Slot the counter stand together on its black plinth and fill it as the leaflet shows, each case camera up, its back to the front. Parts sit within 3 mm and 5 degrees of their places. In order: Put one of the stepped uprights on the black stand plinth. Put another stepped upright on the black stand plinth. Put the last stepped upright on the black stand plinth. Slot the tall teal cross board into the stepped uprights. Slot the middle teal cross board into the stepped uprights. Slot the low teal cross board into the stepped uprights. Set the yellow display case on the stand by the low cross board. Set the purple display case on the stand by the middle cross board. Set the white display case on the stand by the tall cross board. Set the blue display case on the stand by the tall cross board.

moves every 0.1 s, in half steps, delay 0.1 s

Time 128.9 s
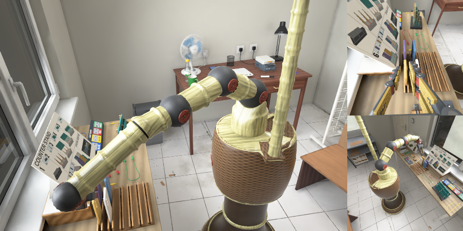C532 R407691418485571569598500521024e497610433

R500542522
R500544522
R502538521
R503528517
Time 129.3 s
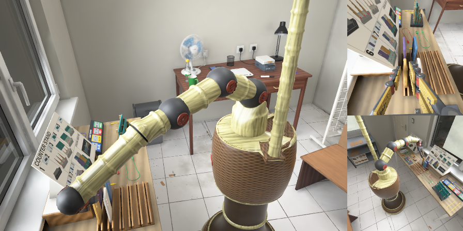C532 R407701423486571569598500521024e496614434

R502516513
R502508509
hold
R504498503
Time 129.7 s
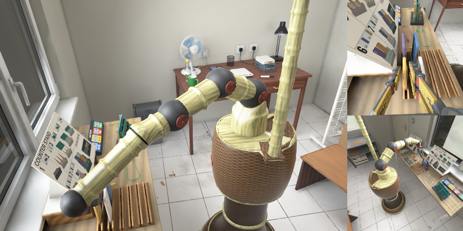C532 R406705424485571569598500521024e496615435

R504496503500500500483
hold
Re502536500
hold
Re500530500
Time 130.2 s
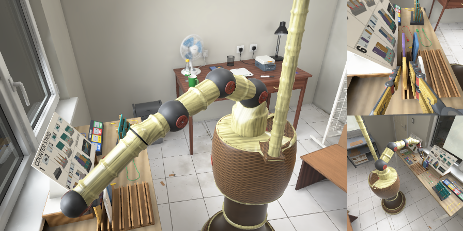C532 R406705424485571569598500521024e496616435

hold
hold
hold
hold
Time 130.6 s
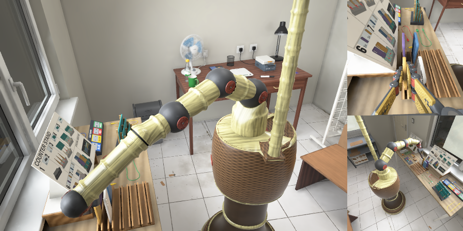C532 R407705424485571569598500521007e496617435

R504494503500500502497
hold
hold
R502496502
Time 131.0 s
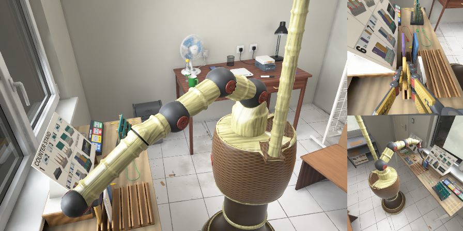C532 R407705424485571569598500521007e496617435

hold
hold
hold
hold
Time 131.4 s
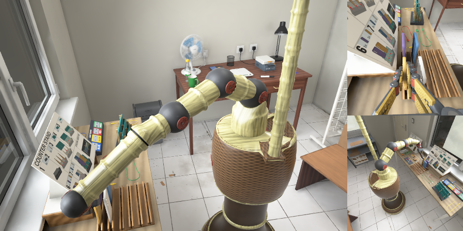C532 R407705424485571569598500521007e496617435

R504470503
R502442502
R502418502
R502412502e502472500
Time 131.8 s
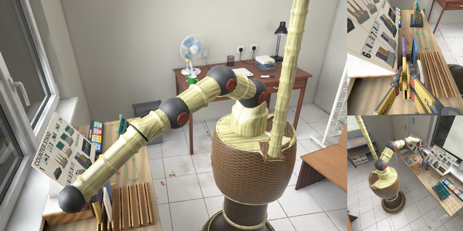C532 R407695424485571569598500521007e497610436

R502404502e506470501
R504396503e506468501
R503388507
R505394517
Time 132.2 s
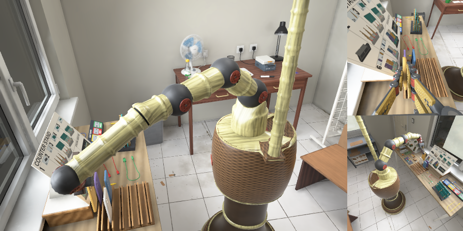C532 R407674425485571569598501521007e500598438

R504400533
R505406550502502498500
R507424572
R508446589500504500500
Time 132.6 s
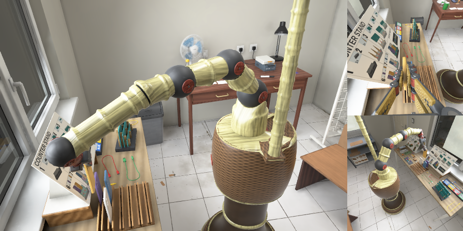C532 R407656435485570569598500521007e503583445

R510472601
R510490603500504500500
R512506604500504498500
R510514601500504498500
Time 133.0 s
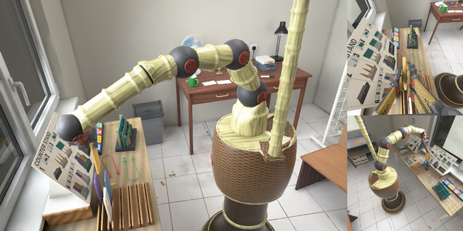C532 R409654456487571569598500518007e506573457

R510518601500504500500
R510518603500504500500
R512518604500504500500
R512518604500504500500
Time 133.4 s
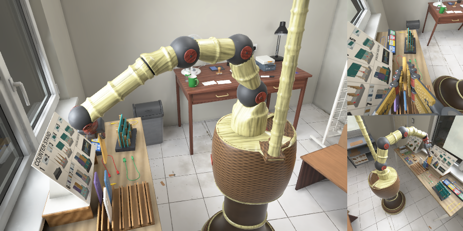C532 R410659478489571570599500516007e508569467

R512518604500504500500
R510518603500504500500
R510520601500504498500
R510518601502504500500
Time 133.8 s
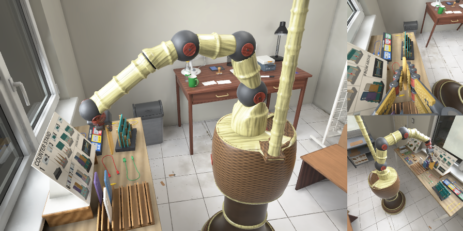C532 R412663500492571570599499513007e508567477

R512520602502504500500
R512518604500504500500
R510516601
R511518598500502500500
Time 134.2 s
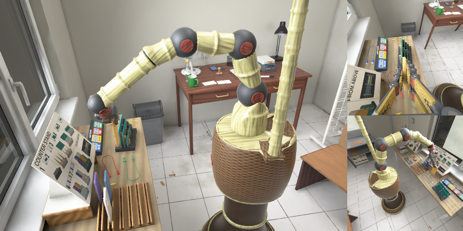C532 R414668522494571570599499510007e508566486

R508514581
R505510562500502500500
R505504540
R504500521
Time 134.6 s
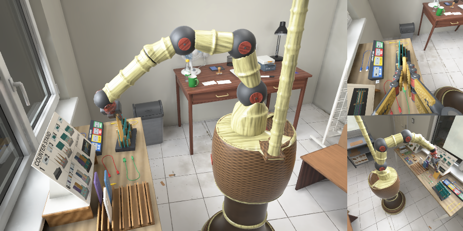C532 R415671536495571570600498509007e508567492

R504498509
hold
R502496502
hold
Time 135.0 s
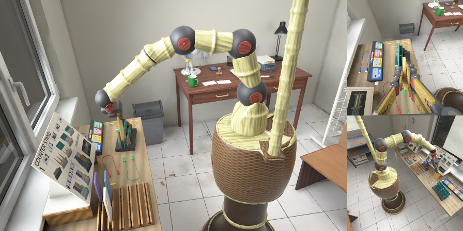C532 R415672537495571570600499509007e508567493

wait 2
R502498500
hold
Re500532498
hold
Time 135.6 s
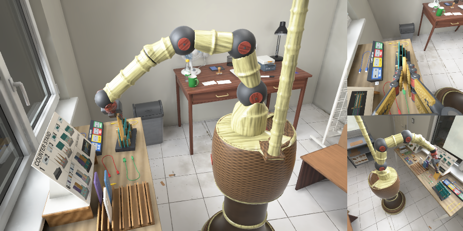C532 R414672537495571571600499509007e508567493

hold
R501496527
R499498553
R496498579500502500500
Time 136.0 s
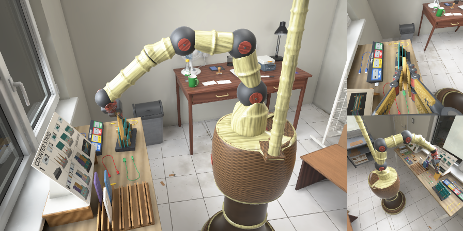C532 R414672542495571571600499509007e508568495

R493496592
R492496598
R494496599
R495496597500500502500
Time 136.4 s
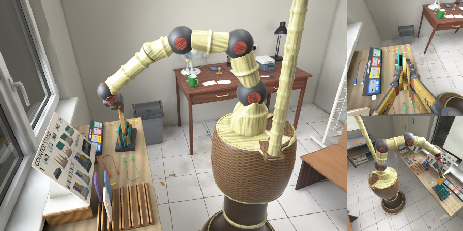C532 R412672562496571571600498508007e505569504

R495498597
R493496594
R494496588
R496500566
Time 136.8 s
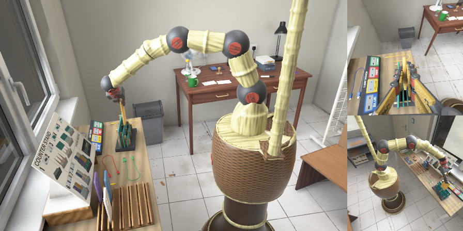C532 R410672582496571570600499507007e503571514

R498506544
R500508520
R501508506
hold
